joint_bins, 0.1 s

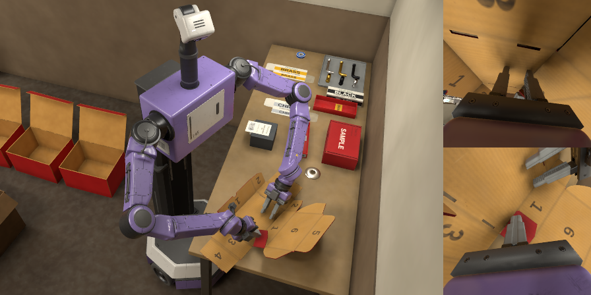R joints 68 51 75 108 -111 -28 100, 462 -74 43, 29 58 -76, 33 68 65, 0. L joints 61 44 83 100 -81 -44 -30, 431 44 20, 1 -58 -81, 100 2 0, 33. Torso joints 827. Base. Camera 871 -800 1440, -43 52 -74, 75 66 2

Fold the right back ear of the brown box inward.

136 135 122 128 158 129 95 0 128 128 128 128 129 128 127 92 128 128 128 128
